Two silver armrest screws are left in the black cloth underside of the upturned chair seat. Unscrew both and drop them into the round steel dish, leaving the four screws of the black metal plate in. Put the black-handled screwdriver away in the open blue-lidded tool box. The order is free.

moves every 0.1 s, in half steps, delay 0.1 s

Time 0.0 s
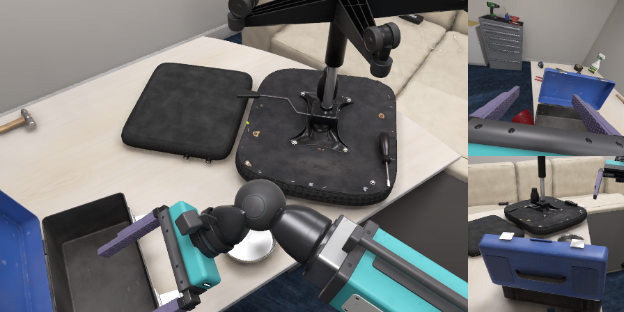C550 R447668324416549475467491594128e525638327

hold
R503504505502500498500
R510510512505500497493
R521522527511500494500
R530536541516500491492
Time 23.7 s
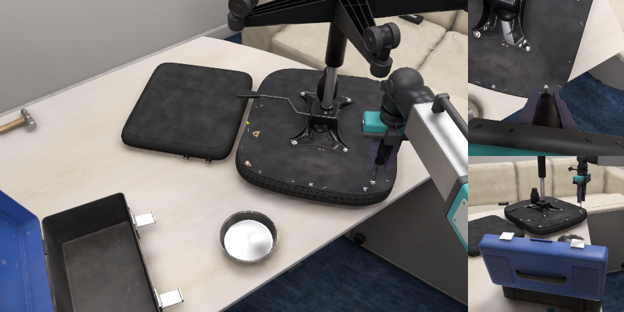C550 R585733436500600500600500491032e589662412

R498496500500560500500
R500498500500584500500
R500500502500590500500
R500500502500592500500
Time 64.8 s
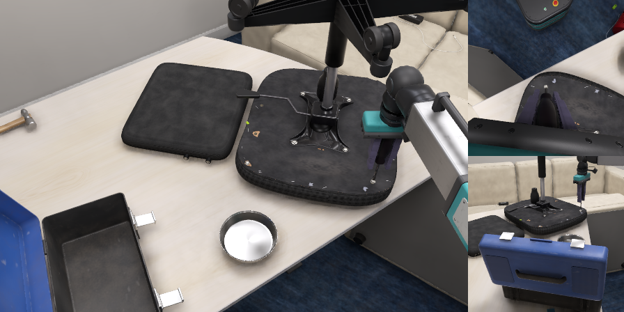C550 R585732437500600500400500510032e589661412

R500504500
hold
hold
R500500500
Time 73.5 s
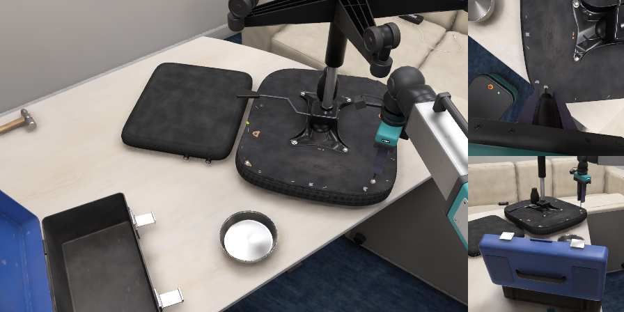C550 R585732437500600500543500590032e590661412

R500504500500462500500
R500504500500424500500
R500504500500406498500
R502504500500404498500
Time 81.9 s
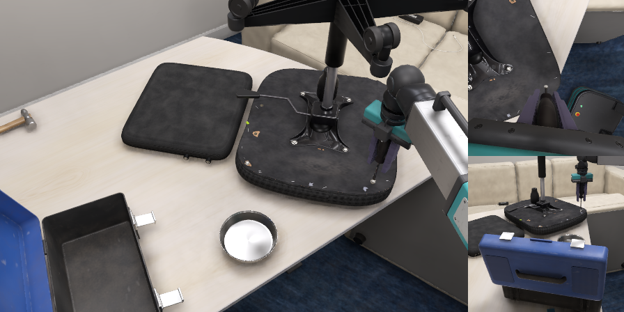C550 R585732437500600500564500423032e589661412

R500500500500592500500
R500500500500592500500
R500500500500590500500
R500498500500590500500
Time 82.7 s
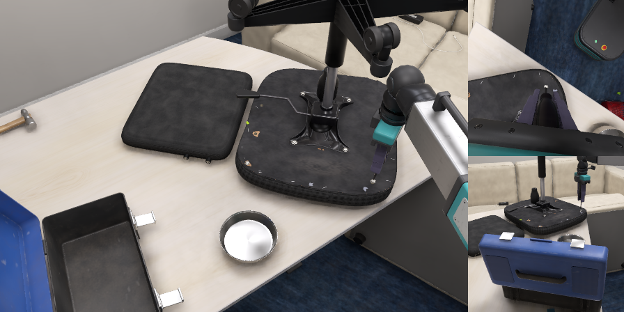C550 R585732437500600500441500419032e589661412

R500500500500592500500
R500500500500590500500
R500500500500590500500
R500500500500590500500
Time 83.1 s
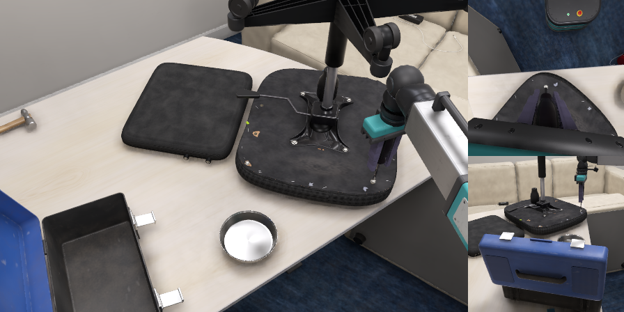C550 R585732437500600500404500473032e589661412

R500500500500568500500
R500504500500532500500
hold
hold
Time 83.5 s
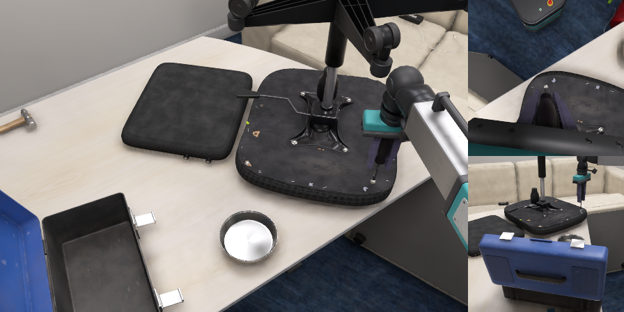C550 R585732437500600500401500512032e589661412

hold
R500504500500464500500
R500504500500426500500
R500504500500410500500
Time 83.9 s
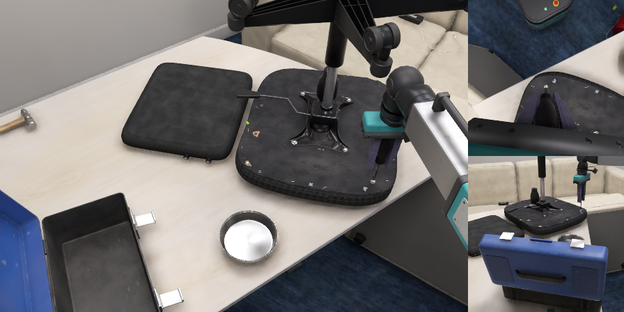C550 R585732437500600500400500495032e589661412

R500504502500408500500
R500504502500408500500
R500504500500406500500
R500504500500406500500
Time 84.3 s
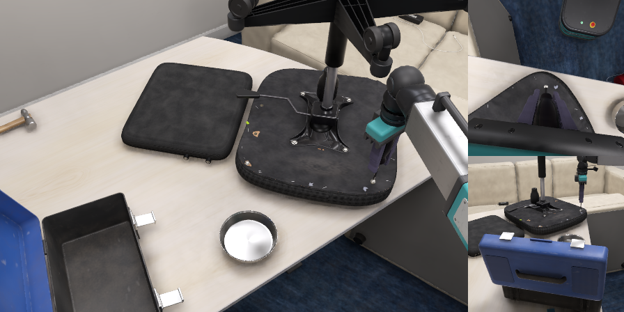C550 R585732437500600500424500435032e590661412

R500504500500408500500
R500504500500408500500
R500504500500406500500
R500504500500406500500
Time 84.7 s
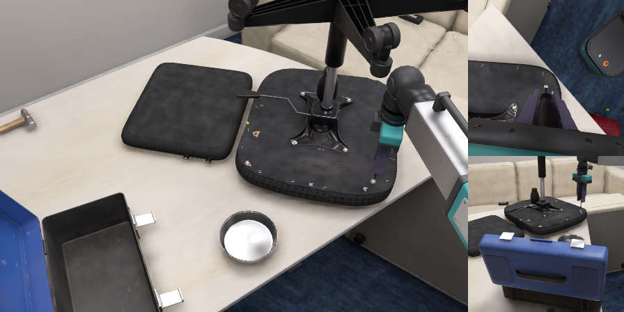C550 R585732437500600500480500402032e590661412

R500504500500408500500
R500504500500408500500
R500504500500406500500
R500504500500406500500
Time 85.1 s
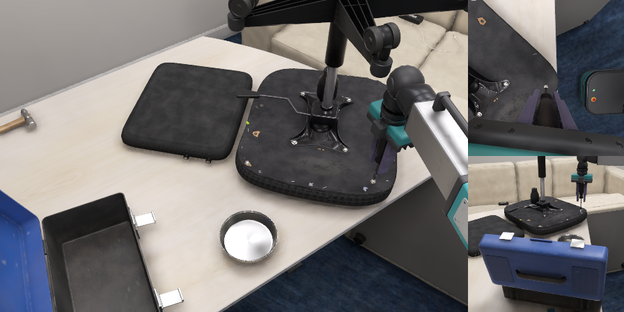C550 R585732437500600500544500410032e590661412

R500504500502408500500
R500504500502408500500
R500504500500406500500
R500504500500408500500
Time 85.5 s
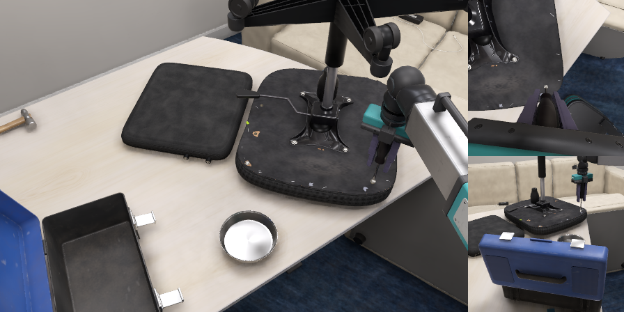C550 R585732436500600500590500457032e590661412

R500502500500436500500
R500498500500474500500
R500496500500522500500
R500496502500562500500
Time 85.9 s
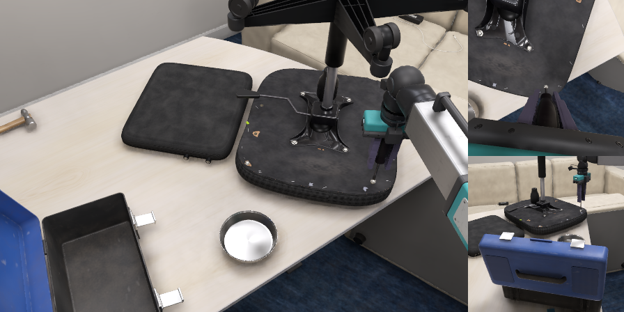C550 R585732436500600500600500491032e590661412

R500498500500584500500
R500500500500590500500
R500500500500590500500
R500500502500588500500
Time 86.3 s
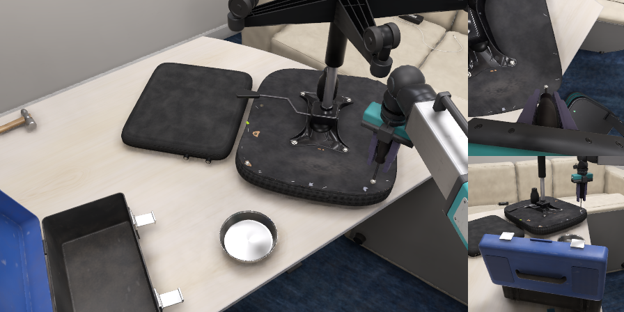C550 R585732436500600500581500441032e590661412

R500500502500588500500
R500500500498590500500
R500500500498590500500
R500500500500590500500
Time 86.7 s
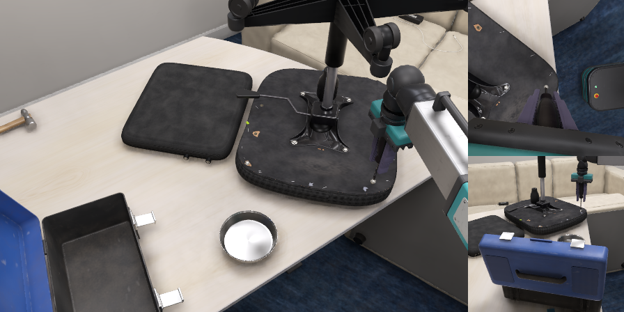C550 R585732437500600500521500402032e590661412

R500500500500590500500
R500498500500588500500
R500498500500588500500
R500500500500590500500
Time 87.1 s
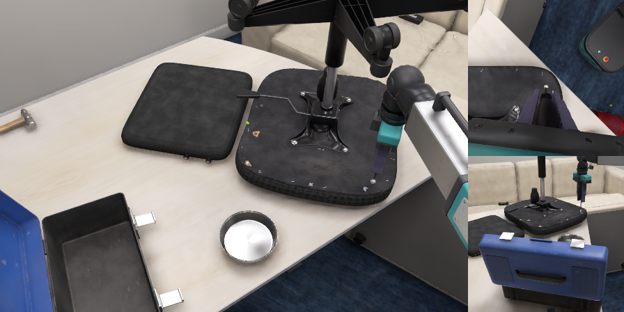C550 R585732437500600500457500409032e589661412

R500500500500590500500
R500500500500588500500
R500500500500588500500
R500500500500590500500
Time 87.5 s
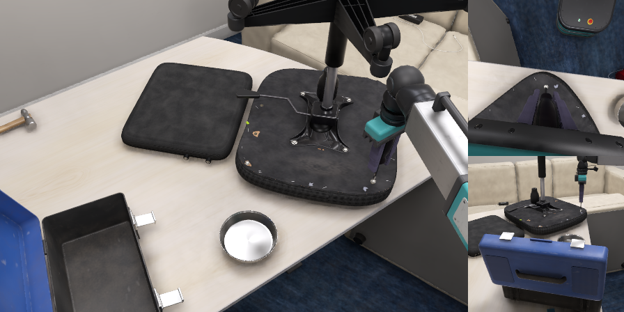C550 R585732437500600500411500454032e589661412

R500500500500590502500
R500500500500566502500
R500504500500532500500
R500504500
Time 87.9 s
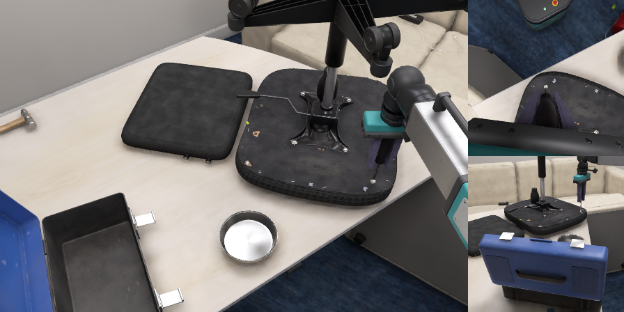C550 R585732437500600500400500506032e590661412

hold
hold
R500504500498462500500
R500504500500426500500
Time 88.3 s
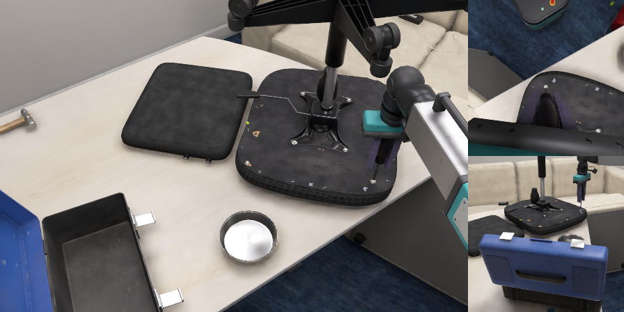C550 R585732437500600500400500505032e589661412

R500504500500410500500
R500504500500408500500
R500504500500408500500
R500504500500408500500
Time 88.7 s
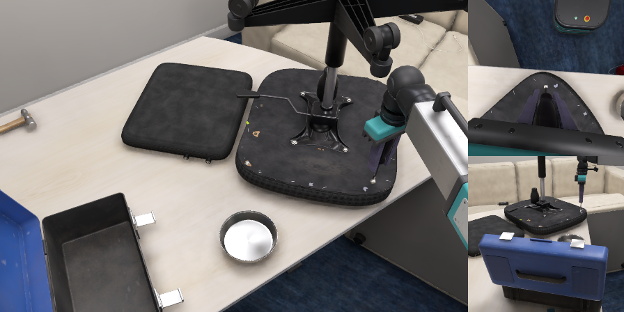C550 R585732437500600500417500445032e590661412

R500504500500408498500
R500504500500408498500
R500504500500408500500
R500504500500408500500
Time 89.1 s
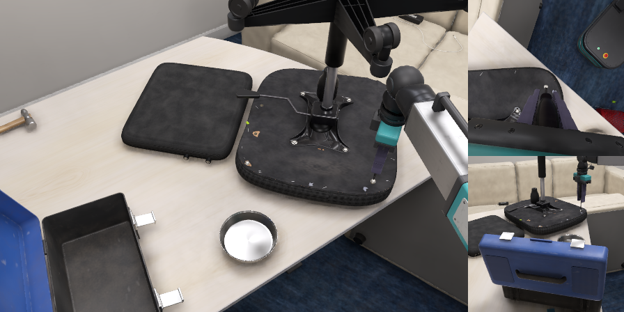C550 R585732437500600500467500406032e589661412

R500504500500408500500
R500504500500408500500
R500504500500408500500
R500504500500408500500
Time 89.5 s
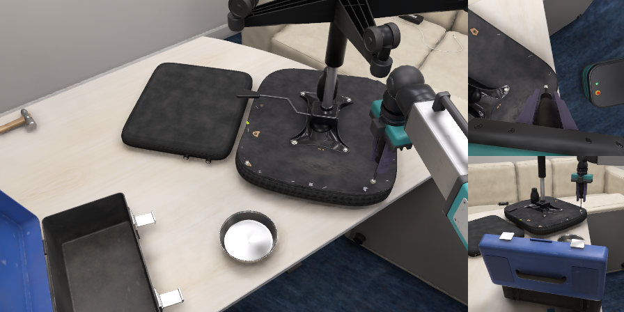C550 R585732436500600500531500405032e589661412

R500504500500408500500
R500504500500408500500
R500504500502408500500
R500504500502408500500
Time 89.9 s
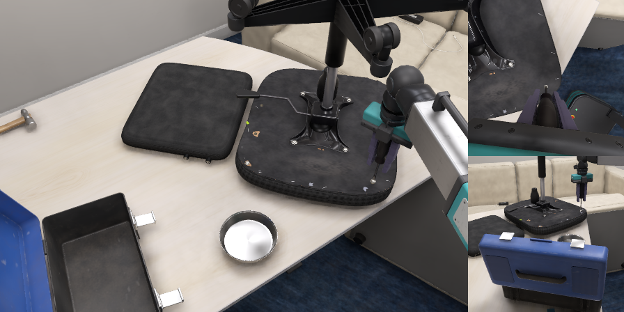C550 R585732436500600500582500443032e589661412

R500504500500410500500
R500502502500436500500
R500498502500474500500
R500496500500522500500
